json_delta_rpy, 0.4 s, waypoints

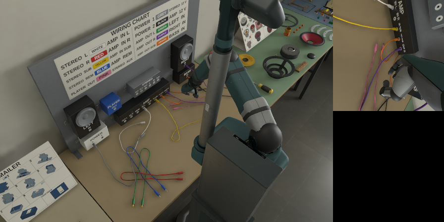R 321 563 84, 46 -15 -88, -31 90 -32, 11, tips 18 28 106, 17 65 108, 6 44 74. Base. Camera -596 -162 1326, 44 46 -77, 72 -70 0

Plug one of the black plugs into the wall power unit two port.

{"arm": {"position": {"x": 61.0, "y": -39.6, "z": 2.5}, "rotation": {"roll": 5.6, "pitch": 7.5, "yaw": -23.4}, "grip": 0.12, "thumb": {"thumb_x": 0.3, "thumb_y": -0.5, "thumb_z": 0.1}, "index": {"index_x": -0.1, "index_y": -0.4, "index_z": -0.1}, "middle": {"middle_x": 0.0, "middle_y": -0.2, "middle_z": 0.4}}}
